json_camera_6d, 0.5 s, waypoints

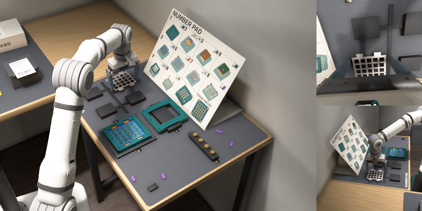R -139 -99 1484, 0 73 68, -83 38 -41, 110. Camera 985, 0 -73 -69
{"arm": {"position": [-0.139, -0.099, 1.484], "rotation": [0.555, 0.571, -0.605, -0.832, 0.377, -0.407], "gripper": 0.110}}

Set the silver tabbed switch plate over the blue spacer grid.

{"arm": {"position": [-0.138, -0.094, 1.490], "rotation": [0.555, 0.571, -0.605, -0.832, 0.377, -0.407], "gripper": 0.110}}
